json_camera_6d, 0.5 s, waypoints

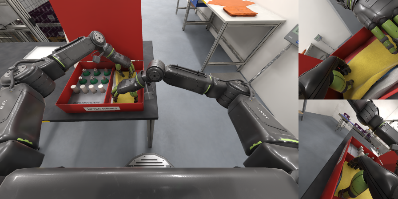R -115 4 529, -19 57 80, -98 -12 -15, 82, tips 15 -1 124, 21 95 126, 4 95 125, -12 96 122, -28 96 106. L -136 -143 640, 0 57 82, -100 0 1, 22, tips 15 -29 124, 21 -66 125, 4 -66 125, -12 -66 122, -27 -68 110. Base. Head 0 55. Camera 469, 0 -57 -82
{"right": {"position": [-0.115, 0.004, 0.529], "rotation": [-0.017, 0.815, -0.579, -0.982, -0.123, -0.145], "gripper": 0.082, "thumb": [0.015, -0.001, 0.124], "index": [0.021, 0.095, 0.126], "middle": [0.004, 0.095, 0.125], "ring": [-0.012, 0.096, 0.122], "little": [-0.028, 0.096, 0.106]}, "left": {"position": [-0.136, -0.143, 0.640], "rotation": [-0.004, 0.823, -0.568, -1.000, -0.001, 0.006], "gripper": 0.022, "thumb": [0.015, -0.029, 0.124], "index": [0.021, -0.066, 0.125], "middle": [0.004, -0.066, 0.125], "ring": [-0.012, -0.066, 0.122], "little": [-0.027, -0.068, 0.110]}, "base": [0.000, 0.000, 0.000], "head": [0.000, 0.962]}

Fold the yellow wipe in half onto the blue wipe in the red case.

{"right": {"position": [-0.115, -0.018, 0.497], "rotation": [-0.017, 0.819, -0.573, -0.983, -0.117, -0.139], "gripper": 0.082, "thumb": [0.015, -0.001, 0.124], "index": [0.021, 0.095, 0.126], "middle": [0.004, 0.095, 0.125], "ring": [-0.012, 0.096, 0.122], "little": [-0.028, 0.097, 0.107]}, "left": {"position": [-0.136, -0.152, 0.625], "rotation": [-0.004, 0.823, -0.569, -1.000, -0.003, 0.004], "gripper": 0.022, "thumb": [0.015, -0.028, 0.124], "index": [0.021, -0.066, 0.125], "middle": [0.004, -0.065, 0.125], "ring": [-0.012, -0.066, 0.121], "little": [-0.027, -0.068, 0.110]}, "base": [0.000, 0.000, 0.000], "head": [0.002, 0.960]}
